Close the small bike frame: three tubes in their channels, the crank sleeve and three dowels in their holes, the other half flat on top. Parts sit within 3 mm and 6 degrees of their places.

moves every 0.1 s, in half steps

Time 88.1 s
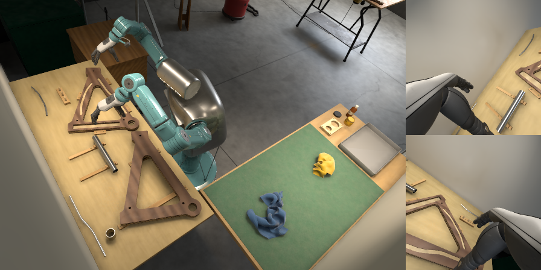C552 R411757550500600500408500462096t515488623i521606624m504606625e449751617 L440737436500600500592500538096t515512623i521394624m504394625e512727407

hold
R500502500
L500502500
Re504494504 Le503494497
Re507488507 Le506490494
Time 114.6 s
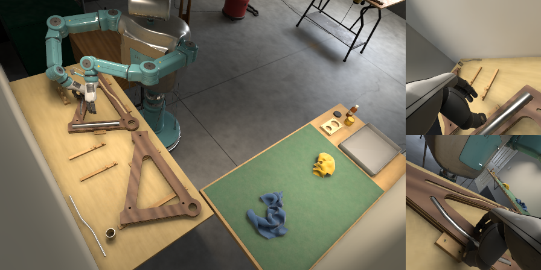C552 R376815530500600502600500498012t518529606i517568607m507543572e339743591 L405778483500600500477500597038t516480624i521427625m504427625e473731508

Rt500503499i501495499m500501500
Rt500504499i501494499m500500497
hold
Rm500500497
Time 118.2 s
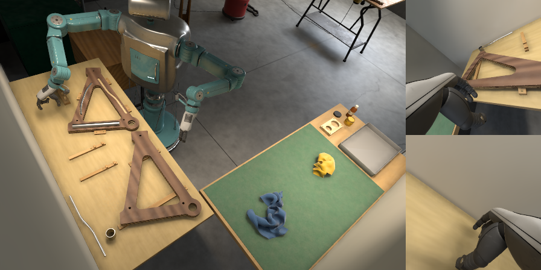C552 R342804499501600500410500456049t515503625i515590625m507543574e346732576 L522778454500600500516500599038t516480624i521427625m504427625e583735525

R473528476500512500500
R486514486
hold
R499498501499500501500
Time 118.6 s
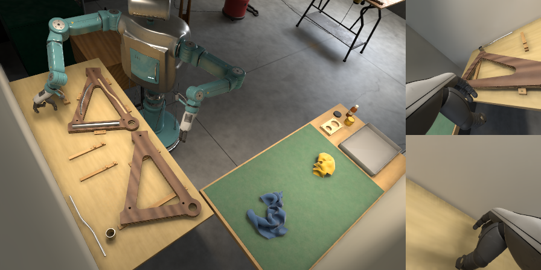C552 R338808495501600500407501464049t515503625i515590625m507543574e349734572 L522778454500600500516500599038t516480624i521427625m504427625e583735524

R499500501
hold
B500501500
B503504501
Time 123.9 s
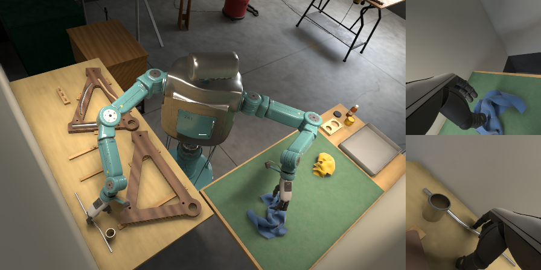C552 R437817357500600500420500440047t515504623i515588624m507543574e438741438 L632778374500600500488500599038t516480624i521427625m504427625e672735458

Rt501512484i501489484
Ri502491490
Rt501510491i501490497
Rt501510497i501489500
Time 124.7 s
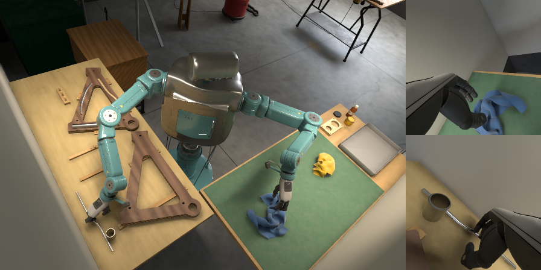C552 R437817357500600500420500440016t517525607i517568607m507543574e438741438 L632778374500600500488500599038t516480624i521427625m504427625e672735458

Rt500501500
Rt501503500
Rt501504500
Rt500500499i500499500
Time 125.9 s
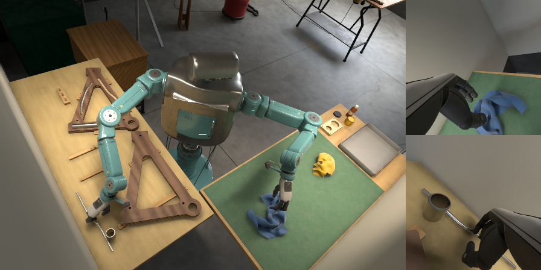C552 R437817357500600500420500440011t517528606i518566608m506543574e438741438 L632778374500600500488500599038t516480624i521427625m504427625e672735458

R500500500500498500500
R499500499500494500500
R497502497500490500500
R496502496500486500500
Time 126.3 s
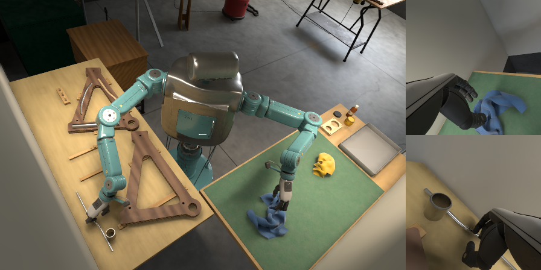C552 R437817357500600500423500437011t517528606i518566608m506543574e437741438 L632778374500600500488500599038t516480624i521427625m504427625e672735458

R494502497500484500500
R494502497500482500500
R494502497500482500500
R494502497500482500500
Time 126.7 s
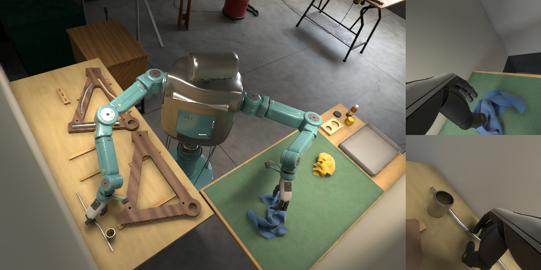C552 R435817356500600500432500427011t517528606i518566608m506543574e435741440 L632778374500600500488500599038t516480624i521427625m504427625e672735458

R496502499499486499500
R496502499499490499500
R492504494500492500500
R479506487
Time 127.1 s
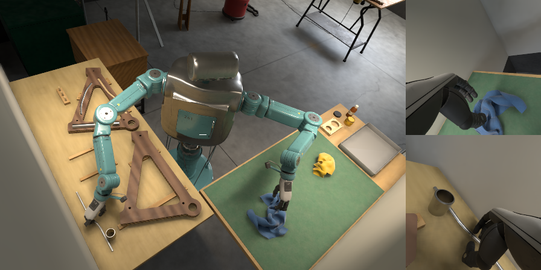C552 R434818355500600500438500422011t517528606i518566608m506543574e434742441 L632778374500600500488500599038t516480624i521427625m504427625e672735458

R473514485
R477522486
R489522492
R494512497
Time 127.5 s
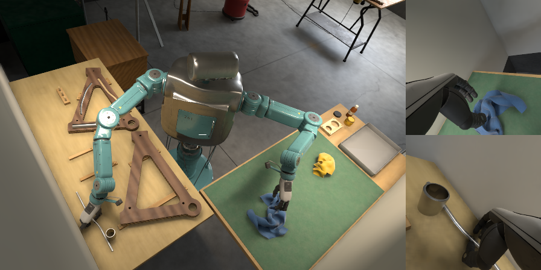C552 R430821353500600500438500422011t517528606i518565607m506543574e436745439 L632778374500600500488500599038t516480624i521427625m504427625e672735458

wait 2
Rt501502500i500499501
Rt501504500i500496501
Rt501504501
Rt500504501i500496501
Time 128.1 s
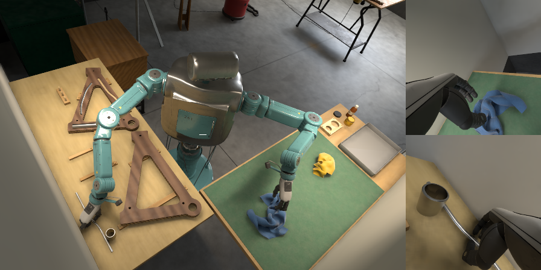C552 R429821352500600500438500422007t518531606i518562607m506543574e436746439 L632778374500600500488500599038t516480624i521427625m504427625e672735458

Rt500503500i500496500
R501504501i501495501
Rt500502500
Rt500502500i500496500
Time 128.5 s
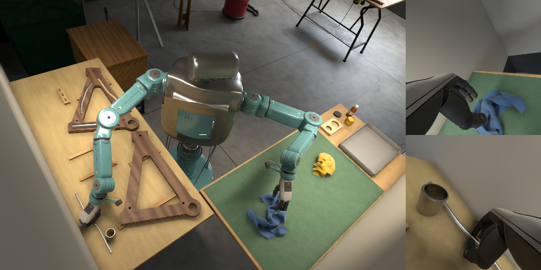C552 R429821352500600500438500422001t518534607i519557608m506543574e436745439 L632778374500600500488500599038t516480624i521427625m504427625e672735458

Rt500503500i500495500
Rt500500499i500499499
R501504501t501502498i501497498m500500497
Rt501503497i501496497
R501502501m500500497
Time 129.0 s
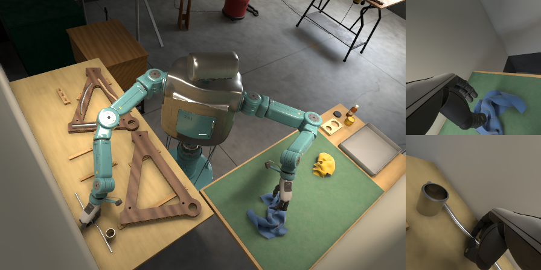C552 R429821352500600500438500422000t518535605i519555607m507543572e436746439 L632778374500600500488500599038t516480624i521427625m504427625e672735458

Rt500504499i500496499m500500497
R501502501t500504499m500500497
Rm500500497
Rt500505498i501496498m500500497
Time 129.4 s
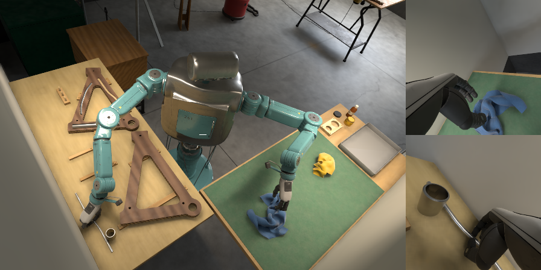C552 R430821353500600500438500422000t518535606i519555607m507543568e436745439 L632778374500600500488500599038t516480624i521427625m504427625e672735458

Ri501495498m500500497
hold
R500504500m500500497
hold
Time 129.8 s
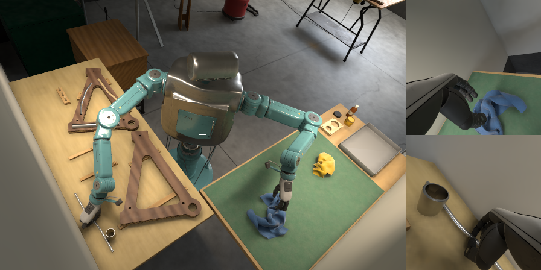C552 R430821352500600500438500422000t518535606i519555607m507543565e436745439 L632778374500600500488500599038t516480624i521427625m504427625e672735458

hold
R500476500m500501499
R501446501
R500414503
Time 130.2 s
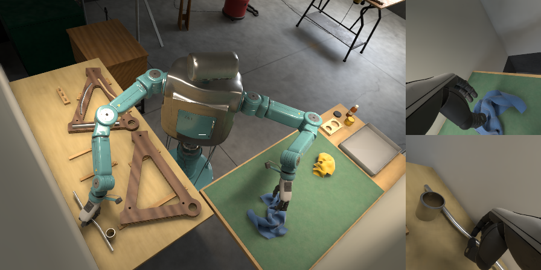C552 R430816352500600500438500422000t518536606i519555608m507544563e434743440 L632778374500600500488500599038t516480624i521427625m504427625e672735458

R499402510
R499400527500498500500e460440537
R499412550500494500500e449444551
R496436575500484500500e437456572
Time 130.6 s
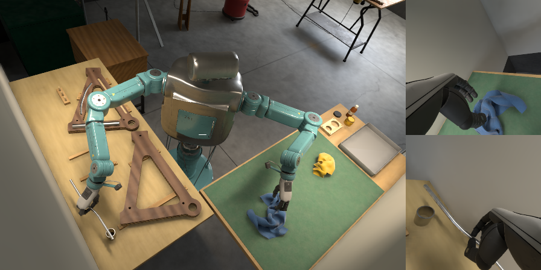C552 R430797358500600499439499421000t517536606i519555608m507544563e426731447 L632778374500600500488500599038t516480624i521427625m504427625e672735458

R495460593501474499500e430474593
R496482606501470499500e431488606
R496496609501470499500
R495504610503470500500
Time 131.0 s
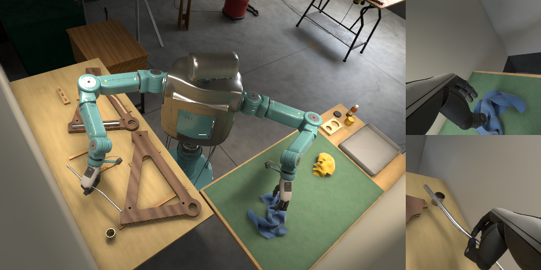C552 R429791379500600499456499410000t517536606i519555608m507544563e412728468 L632778374500600500488500599038t516480624i521427625m504427625e672735458

R496502609503470500500
R496500609501470499500
R496502609501470499500
R496502609501470499500
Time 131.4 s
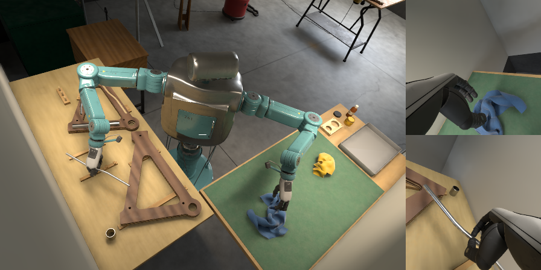C552 R427791404500600500478500402000t517536606i519555608m507544563e405733492 L632778374500600500488500599038t516480624i521427625m504427625e672735458

R496502609500470500500
R495502610500468500500
R495504610503470500500e526546622
R495512607503472500500e534542619
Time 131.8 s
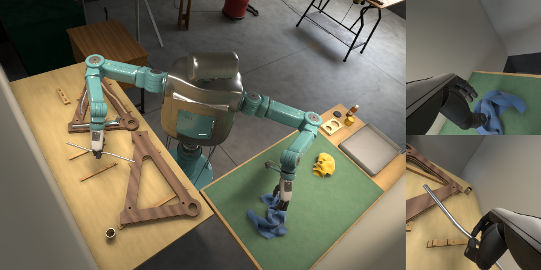C552 R426792426499600499499499400000t517536606i519555608m507544563e407741518 L632778374500600500488500599038t516480624i521427625m504427625e672735458

R497524599501474499500e541534609
R496546575501484499500e537524579
R497556545
R497542520
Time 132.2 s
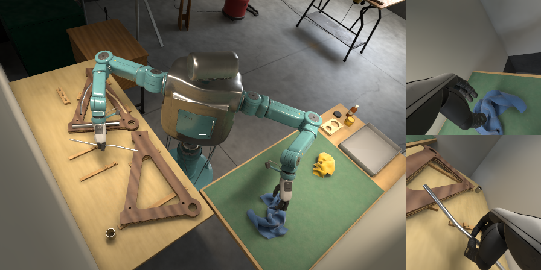C552 R426801440500600499509499400000t517536606i519555608m507544563e415747535 L632778374500600500488500599038t516480624i521427625m504427625e672735458

hold
R500502500
hold
hold
B500500497
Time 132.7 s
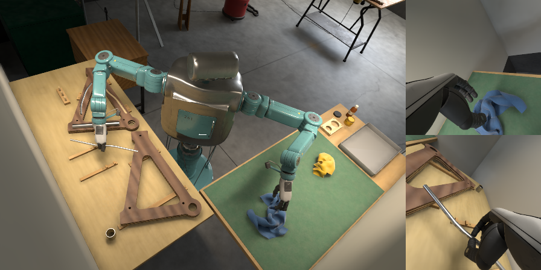C552 R426802440500600500509500400000t517536606i519555608m507544563e415747536 L632778374500600500488500599038t516480624i521427625m504427625e672735458

B500500490
Rt501504499m500501499 B500500478
B500500466
B500500456
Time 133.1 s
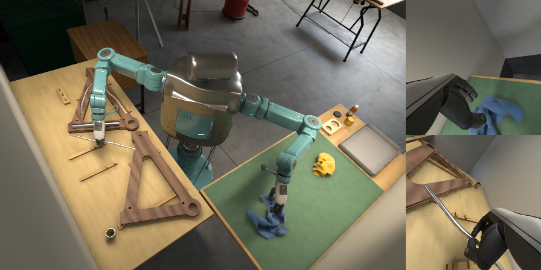C552 R422802448500600500503500400000t518536606i519555608m507545563e417747543 L624778369500600500495500600038t516480624i521427625m504427625e668735450

B500500447
B500501439
B500501432
B500501427
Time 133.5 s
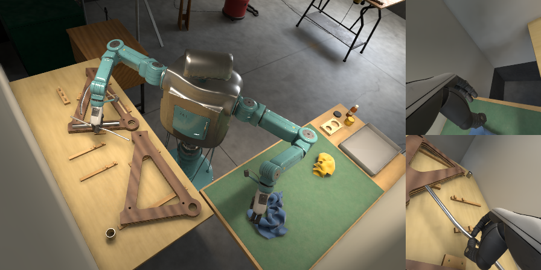C552 R414802467500600500487500401000t518536606i519555608m507545562e425747565 L601778358500600500510500600038t516480624i521427625m504427625e656735429

B500500423
B499500422
B499501422
B500501424
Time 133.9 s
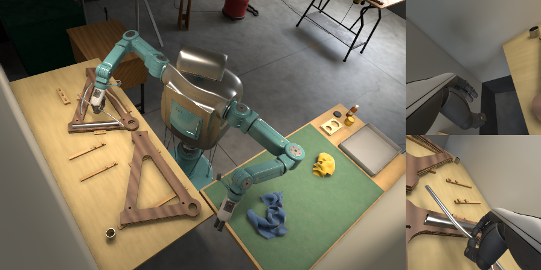C552 R408802498500600500465500406000t518536606i519555608m507545562e442747592 L565778348500600500533500595038t516480624i521427625m504427625e635735404

B500501428
B500501434
B500501441
B500500449
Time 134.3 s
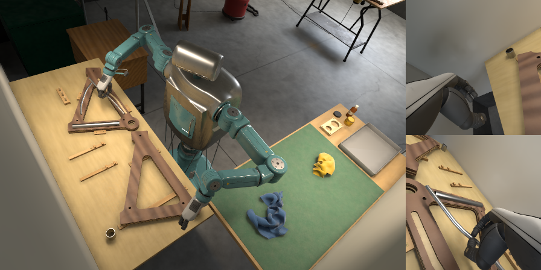C552 R410802526500600500446500416000t518536606i519555608m507545562e462747610 L531778347500600500552500585038t516480624i521427625m504427625e612735388

B500500458
B500500469
B500500480
B500500491
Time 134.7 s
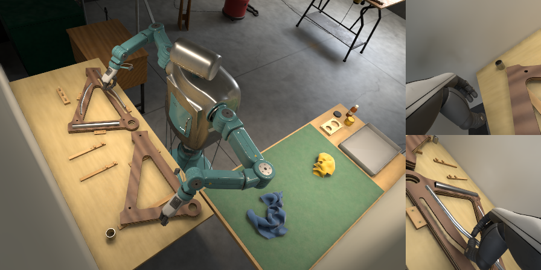C552 R413802542500600500436500423000t518536606i519555608m507545562e473747618 L512778350500600500562500579038t516480624i521427625m504427625e599735382

hold
hold
hold
hold
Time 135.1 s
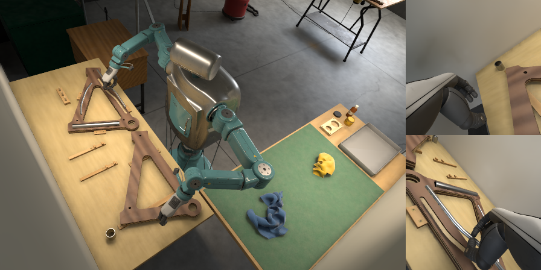C552 R413802543500600500436500423000t518536606i519555608m507545562e473747618 L511778350500600500562500578038t516480624i521427625m504427625e599735381

R499518499497500497500
R499536499496498496500
R500548497497498494500
R500548497499498496500
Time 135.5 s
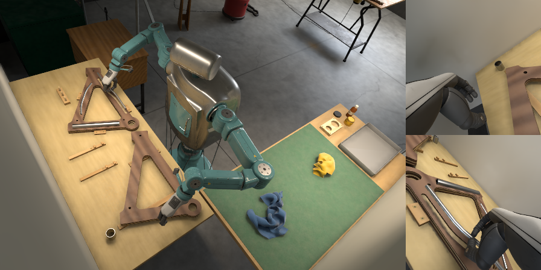C552 R413808542502600498436500423000t518536606i519555608m507545562e471746617 L511778350500600500562500578038t516480624i521427625m504427625e599735381

R500544497
R500538500
R500522500
hold
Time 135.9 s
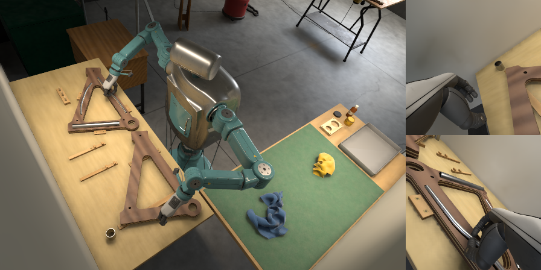C552 R413815542503600498437500423000t518536606i519555608m507545562e468746617 L511778350500600500562500578038t516480624i521427625m504427625e599735381

hold
Rt500503499
Rt500501499i500499499
Rt500499500i500501500
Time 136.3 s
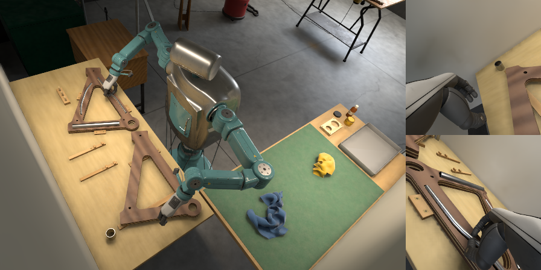C552 R413815542503600498437500423000t518535606i519555608m507545562e468746617 L511778350500600500562500578038t516480624i521427625m504427625e599735381

Rt500499500i500502500
Rt500498500i500502500
Rt500496501i499505500m500499502
Rt500493501i499508500m500499504
